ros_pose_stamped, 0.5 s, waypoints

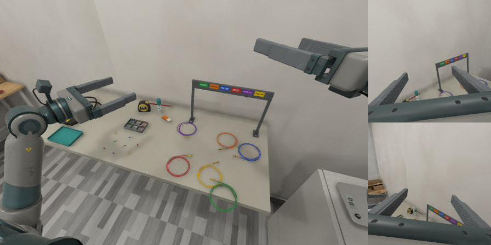R 559 -60 531, 73 68 -7, 67 -74 -11, 128. L 541 390 349, 91 -41 -8, -42 -91 -4, 128. Camera 133 27 656, 70 23 -68, 31 -95 0
right_pose: {position: {x: 0.5587, y: -0.0601, z: 0.5306}, orientation: {x: -0.696, y: -0.227, z: -0.619, w: 0.284}}
right_gripper: {position: 0.1280}
left_pose: {position: {x: 0.5407, y: 0.3895, z: 0.3490}, orientation: {x: 0.715, y: -0.169, z: 0.666, w: 0.130}}
left_gripper: {position: 0.1280}

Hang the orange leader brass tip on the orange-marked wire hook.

right_pose: {position: {x: 0.5590, y: -0.0603, z: 0.5306}, orientation: {x: -0.696, y: -0.227, z: -0.619, w: 0.284}}
left_pose: {position: {x: 0.5670, y: 0.3238, z: 0.3055}, orientation: {x: 0.777, y: 0.024, z: 0.548, w: 0.308}}
